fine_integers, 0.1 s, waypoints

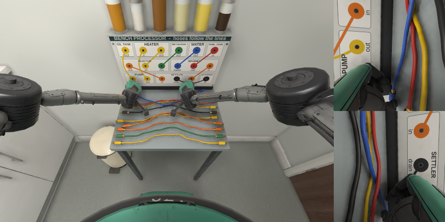R 642 -136 13, 42 -57 -70, 85 51 10, 9, tips 14 29 124, 16 64 126, 6 43 74, -10 40 66, -21 39 59. L 642 206 13, 40 58 -70, -86 50 -8, 10, tips 14 -29 124, 15 -65 125, 6 -44 74, -10 -41 66, -21 -39 59. Base. Head 0 50. Camera 101 0 579, 60 0 -80, 0 -100 0
64223,-13614,1344,12160,20486,-3884,930,1350,2936,12397,1550,6431,12579,623,4300,7415,-996,4047,6634,-2148,3933,5938,64242,20603,1318,-12337,20474,4085,1031,1350,-2899,12381,1542,-6463,12520,629,-4397,7412,-997,-4058,6645,-2143,-3916,5933,0,0,0,16,8725

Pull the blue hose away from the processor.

64235,-13713,907,12167,20495,-3884,970,1505,2894,12391,1542,6409,12576,616,4300,7425,-1012,4015,6500,-2127,3944,5940,64253,20602,780,-12458,20523,4087,1058,1515,-2822,12405,1532,-6445,12518,624,-4405,7430,-997,-4061,6599,-2100,-3922,5919,-36,-38,-3,16,8720
